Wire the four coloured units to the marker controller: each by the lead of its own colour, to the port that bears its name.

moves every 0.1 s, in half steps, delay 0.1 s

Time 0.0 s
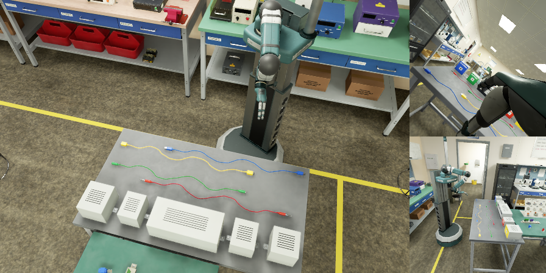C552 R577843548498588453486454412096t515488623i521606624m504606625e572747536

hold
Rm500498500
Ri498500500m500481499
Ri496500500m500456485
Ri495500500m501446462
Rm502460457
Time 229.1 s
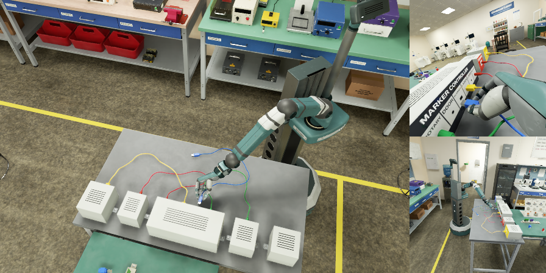C552 R495868432480555419404506528003t517534625i517558626m507545563e596792509

R469522498
hold
R499498502
hold
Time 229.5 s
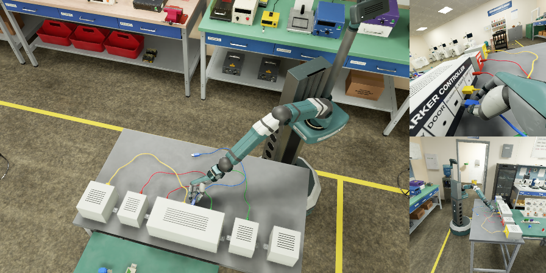C552 R488873431478554419405507530003t517534625i517558626m507545563e592801508

R499500497502498501500
R495498490511492506500
R494496481519486511500
R495498485516490510500
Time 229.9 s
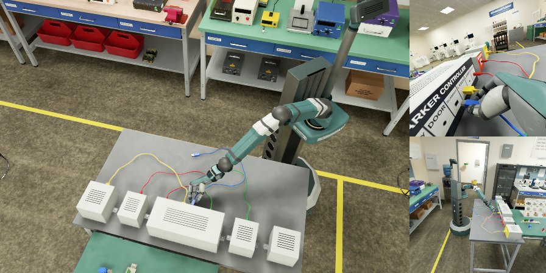C552 R487873431479557420404504528003t517534625i517558626m507545563e592802507

R498498495505496504500
hold
hold
R501500492
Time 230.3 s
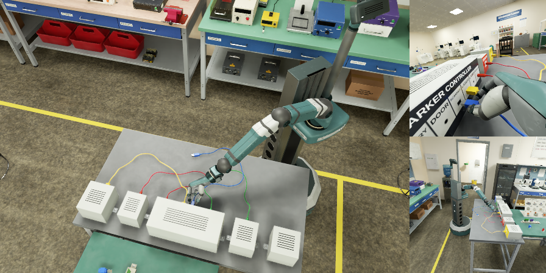C552 R486873429480561423403498523003t517534625i517558626m507545563e591803507

R498498487501498498500
R497500484
R496500488
R498500493
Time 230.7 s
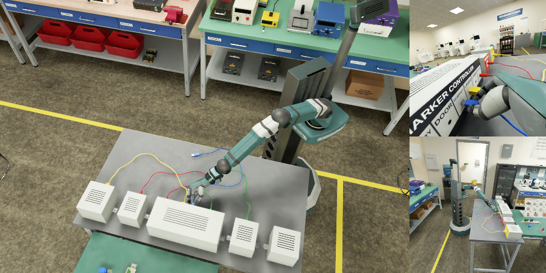C552 R486873427482562423403499523003t517534625i517559626m507545563e591805506

hold
hold
hold
R501500496485504505500t505537481i507464479
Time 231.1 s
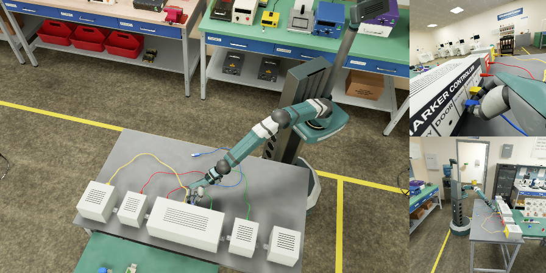C552 R486873426482562423403499523003t516534625i517559626m507545563e591806505

R505502498472510507500t506540479i508461476
R505502498466510505500t506540478
R503502497467510503500
R503500492471508498500i509460475
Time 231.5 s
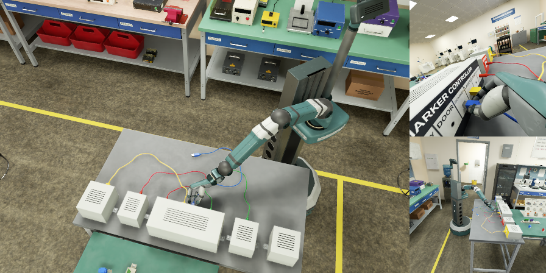C552 R486873426476548416404500528002t515535624i516559626m507545563e591806505

R500500487477506494500
R500498487
R501498492494500500500
Rt508541478
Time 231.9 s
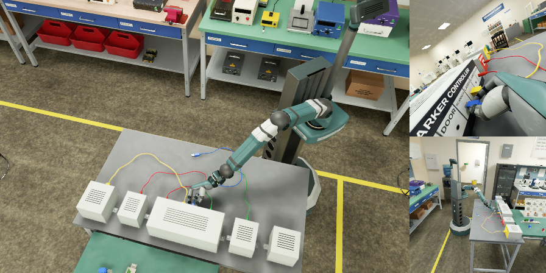C552 R486873425472535410406507532002t513535624i516559626m507545563e591808505

hold
R502498494500500500500
hold
hold
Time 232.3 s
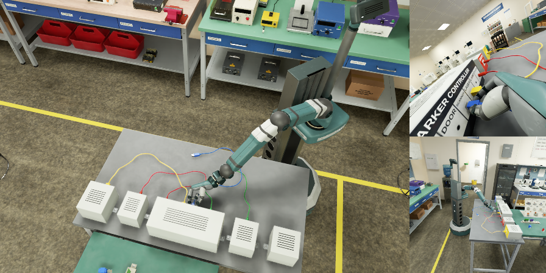C552 R486872425472534410406508532002t512535624i516559626m507545563e591808504

hold
hold
hold
hold
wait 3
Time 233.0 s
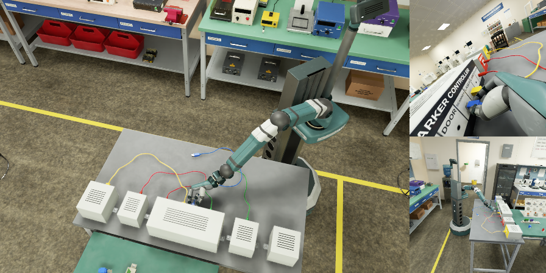C552 R486872425472534410406508532002t512535624i516559626m507545563e591808504

hold
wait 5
R503498491500498500500
R503498484
hold
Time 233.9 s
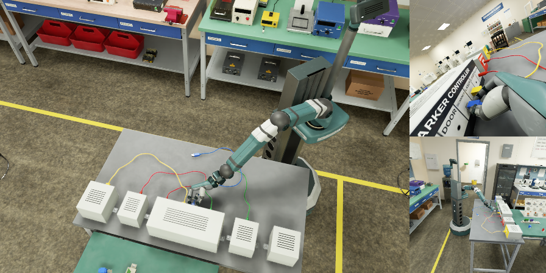C552 R486872424472534410406508532002t512535624i516559626m507545563e591808504

R504500489
hold
hold
hold
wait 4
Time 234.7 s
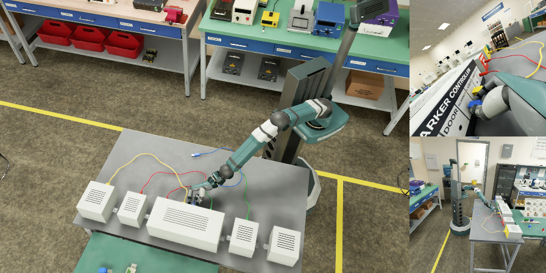C552 R486872424473534410406508532002t511536624i516559626m507545563e591808504

hold
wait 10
R503500484
R505500479500498500500
R505500480
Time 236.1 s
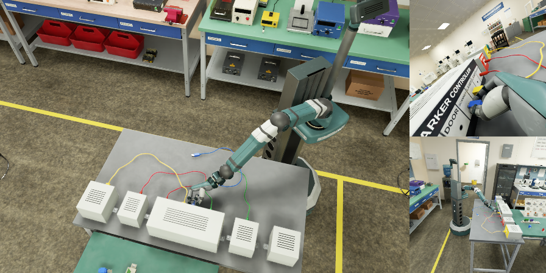C552 R486872423473534410405508532002t511536624i516559626m507545563e591809504

hold
hold
hold
hold
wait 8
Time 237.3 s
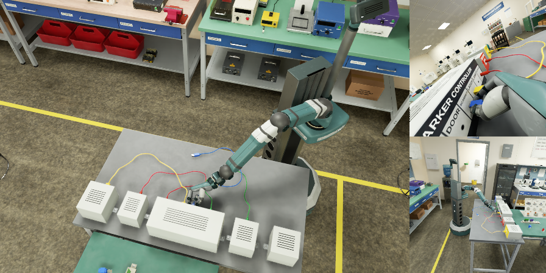C552 R486872423473534410405508531001t511537624i516560626m507545563e591809504

hold
hold
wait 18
R505502480498498499500t511545473i511453469
R504502476t513550464i513449460
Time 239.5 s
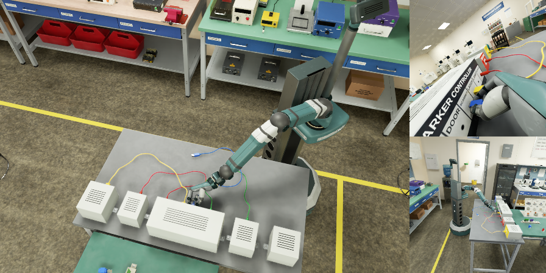C552 R486872423473534410405508531001t511537624i516560626m507545563e591809504

R504502476498498499500t513551463i513447458
Ri514446458
Rt514547465
hold
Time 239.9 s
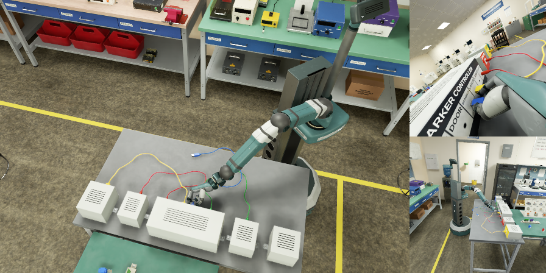C552 R487872422473533409405509531000t509543621i515565626m507546563e591810503

R500502481
R500502477496498499500
R500502475494500498500
R500502475
hold
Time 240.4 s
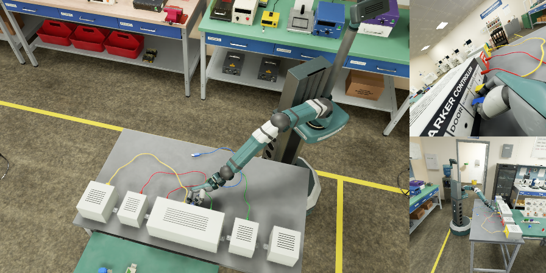C552 R487872421473532409406511532000t508543621i515566626m507546563e591810503

hold
Rt515543467
hold
R501500479
R501500479498498499500
hold
R503500480497498501500
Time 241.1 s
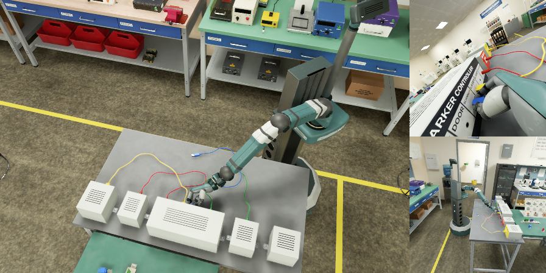C552 R487872421474532409406512532000t509544621i515567626m507546563e591810503

hold
hold
R501500490
R501500498499500502500
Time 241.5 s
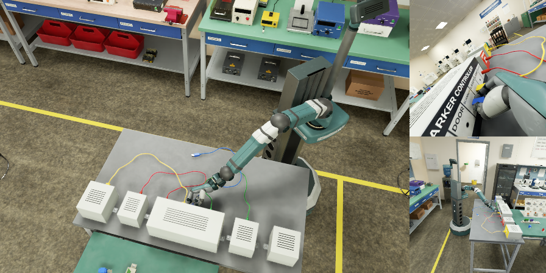C552 R487872421473531409406512532000t509544621i515567626m506546563e591810503

R502500501
hold
R503498497
R501498498
hold
Rt513543469i513443461
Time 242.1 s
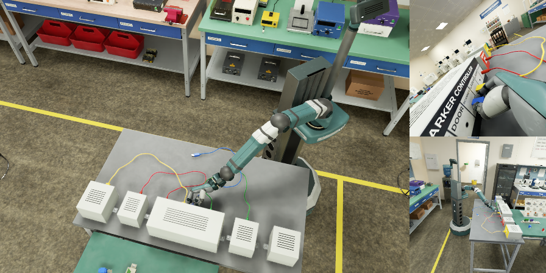C552 R487872421473531409406512532000t509544621i515567626m507546563e591810503

Rt511533481i510451473m500499502
Rt507507497i504476492m500498506
R503498497t506487503i501497499m500498509
Rt506485502i500501499m500500506
Rt505485502i499501499m500500504
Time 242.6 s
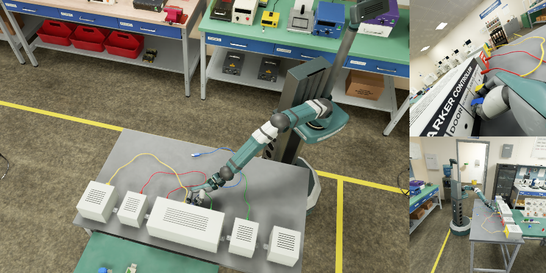C552 R486872421473531409406512532000t512539623i516565626m507543568e591810503

Rt501493501m499500505
Rt501496501m499501505
Rt501496501i500497500m499501505
Ri500496500m500502504
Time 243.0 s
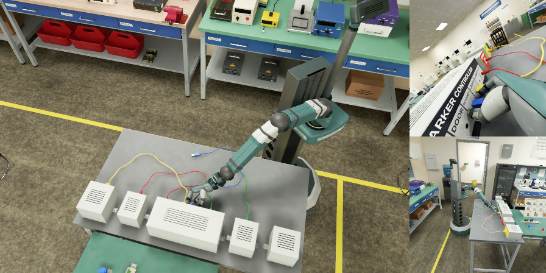C552 R487871421473531409406511532013t515528624i515569625m506543574e591809503

R501502498
R502496507i500495499
R504486518501502498500
R508478532498504499500t500501500i501494499
R511476542498504499500t499502500m500500498
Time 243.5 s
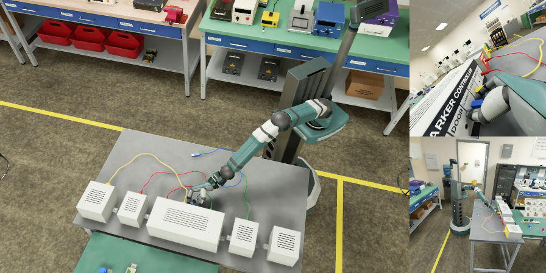C552 R487870423472531409406512532015t516525625i515566626m506545577e592806504

R513478547500504500500i500501500
R514482550502504501500m500499498
R510488533t500501500
Rm500499499
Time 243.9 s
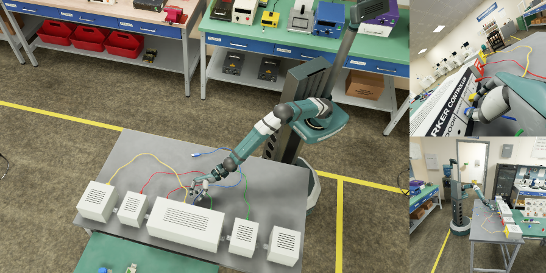C552 R490865433469531410407512536012t515527625i515564625m506545575e593796508

Ri500501500
hold
R500500500501500498500t500502499
R497500497510498491500t501509498i501493499m500500499
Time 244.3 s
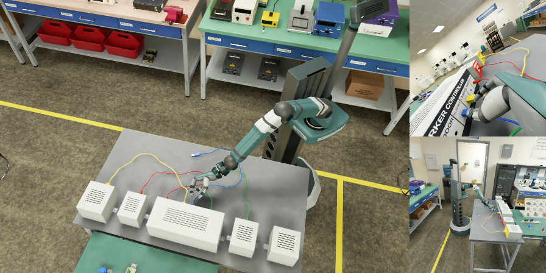C552 R490865434469531410407511536012t515528625i515565625m506544575e594795509

R491500495519498483500t500502500i500498500
R489500494524496481500t501511497i501490497m500500498
R489504496526494481500t500499500i500501500m500500501
R489504496524494481500t499497501i499503501m500500501
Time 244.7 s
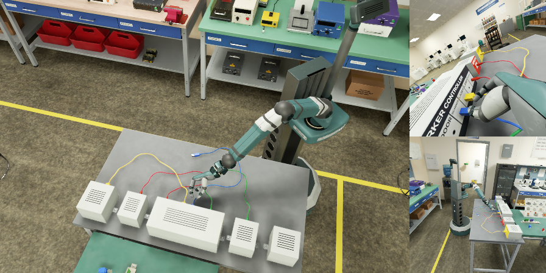C552 R489866433474544414408517536003t516534623i516560624m506544573e594795509

R489502496524494479500t499494502
R487502493524494479500
R489504494522494480500
R494502498513496488500
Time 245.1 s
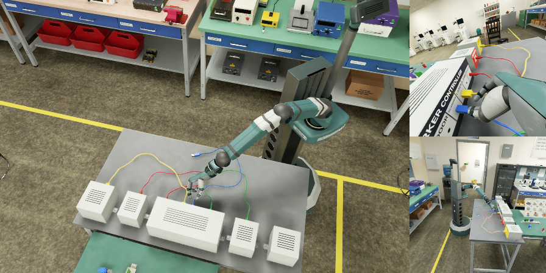C552 R487867433486562423410524535007t515531624i515562625m506544574e592799508

hold
hold
hold
R500508494
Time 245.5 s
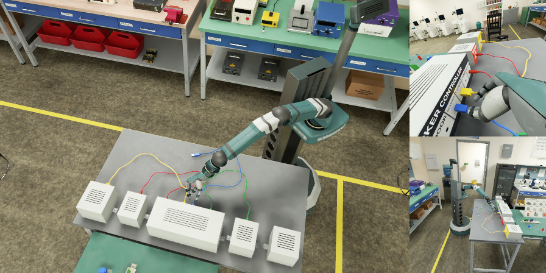C552 R486867432491567426410527535008t515531625i515562625m506544574e591803508

R501514490500498500500
R504518489
R503520491500498500500
R503518491
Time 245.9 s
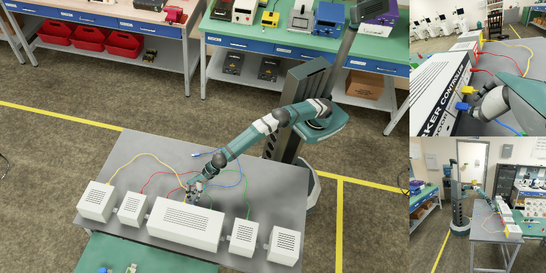C552 R487870431492567426410527535008t515531625i515562625m506544574e591805507

R502516488500498500500
hold
R501504498
hold
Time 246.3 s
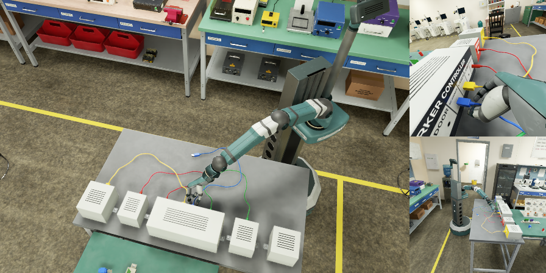C552 R487873429493567426410527534008t515531625i515562625m506544574e590808506

hold
Rt500506500i500496500
hold
Rt500506500i500496500
Rt500505500i500496500
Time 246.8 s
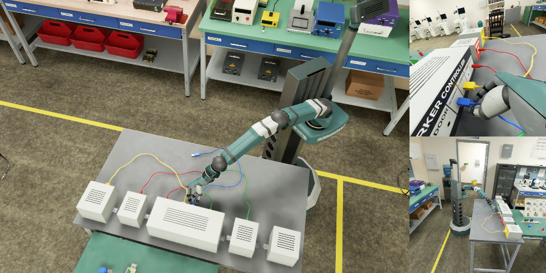C552 R487873429492567426410527534001t515535625i516559625m506544574e590808506

Rt500505500i500496500
Rt500500499i501495500
Rt500505498
Rt501512496i502490496m500500498
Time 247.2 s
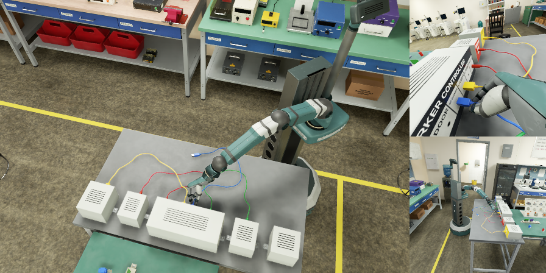C552 R487873429492567426410527534000t515537625i516556626m506544574e590808506

Rt502519494i503484493m500500497
Rt502522492i503481491m500500497
Rm500500497
Rt502521492i500480491m500500497
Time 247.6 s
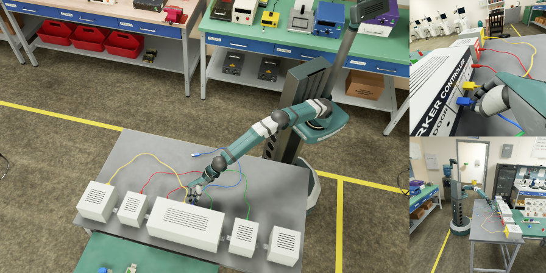C552 R487874429493567426410527534000t514542624i522554625m506544571e590808506

Rt504518492m500500497
Rm500500497
Rm500500497
Rm500500497
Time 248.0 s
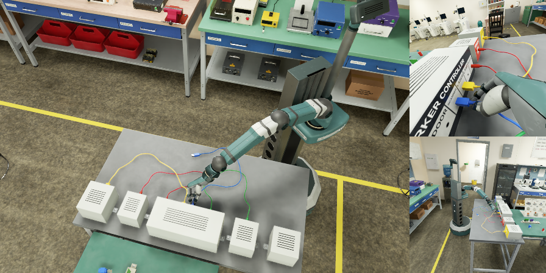C552 R487874429492567426410527534000t511544623i521553625m506544567e590808506

Rm500500497
R503496492m500500497
R505496487500498500500m500501498
R506494483
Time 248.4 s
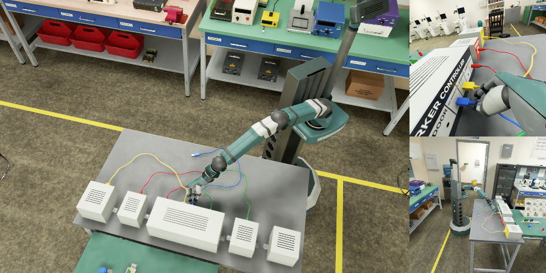C552 R487874429493567426410527534000t511545623i520554625m506544564e590808506

R505494480
R505496480499498502500
R505496480i500481491
hold
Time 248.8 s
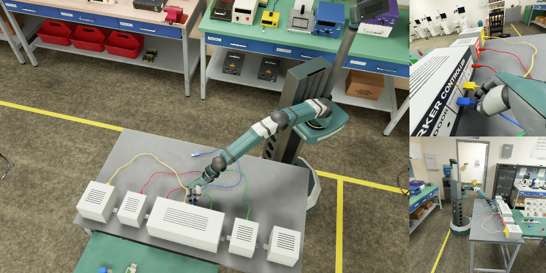C552 R487874429493567426410527533000t510545622i520554625m506545563e590809505

R506496483
hold
hold
R502496484t508513495
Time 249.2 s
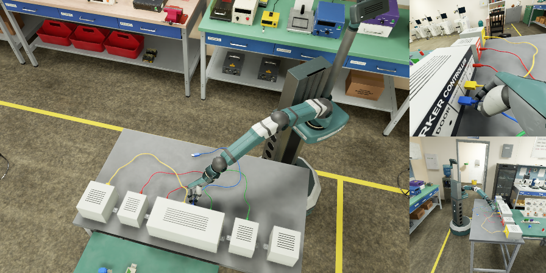C552 R487874428493567426410527533000t509548621i516555625m506545563e590808505

R502498482
R504498478499498502500
R502500475
R502498475
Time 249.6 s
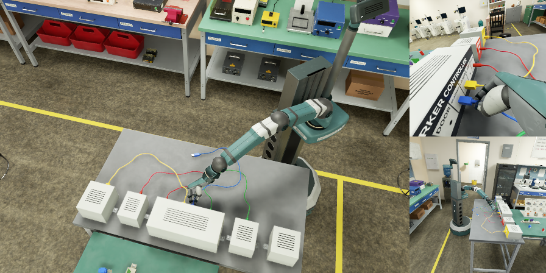C552 R488874428493567426410527533000t509548621i516554625m506545563e590809505

hold
hold
R502496482t508509497i503483493m500500501
R501494485t507498500i501494497m500498503
R500494489t506485503i499506500m500498508
